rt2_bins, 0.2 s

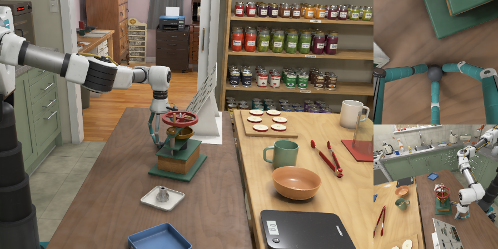R 588 120 15, 0 0 -100, -96 -27 0, 31, tips 0 -24 199, 19 10 199, -18 9 199. Base. Camera 564 -1395 700, 8 93 -37, 100 -8 3

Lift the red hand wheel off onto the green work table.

0 128 128 130 128 128 128 203 128 128 128 129 129 128 126 130 128 128 128 128
